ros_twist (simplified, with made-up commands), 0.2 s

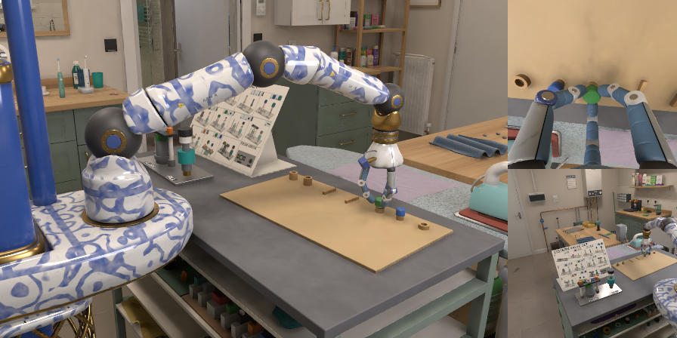R 657 -192 44, 1 0 -100, 33 95 0, 22, tips 0 -19 146, 16 9 146, -17 10 147. Base. Camera -250 -947 503, 54 78 -32, 82 -57 0

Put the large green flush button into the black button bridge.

twist: {linear: {x: -0.047, y: 0.108, z: 0.093}, angular: {x: 0.00, y: 0.00, z: 0.00}}
gripper: {position: 0.007}
thumb: {thumb_x: 0.000, thumb_y: 0.000, thumb_z: 0.000}
index: {index_x: 0.000, index_y: 0.000, index_z: 0.000}
middle: {middle_x: 0.000, middle_y: 0.000, middle_z: 0.000}
cmd_vel: {linear: {x: 0.000, y: 0.000}, angular: {z: 0.00}}
